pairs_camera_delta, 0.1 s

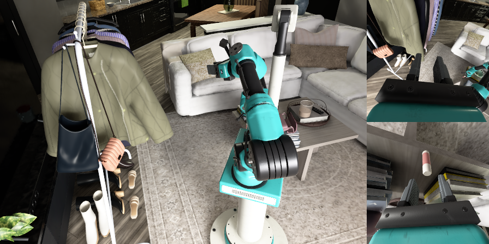R 557 -23 2198, 31 62 72, -69 -37 63, 45. L 124 -221 1050, -63 -15 76, 74 -41 53, 29. Camera 1360, -7 -82 -56

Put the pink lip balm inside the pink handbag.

R: position x=+0 y=+14 z=+9 rotation rx=+0.1 ry=+0.0 rz=+0.0 | L: position x=+0 y=+0 z=+0 rotation rx=-0.1 ry=+0.0 rz=+0.0
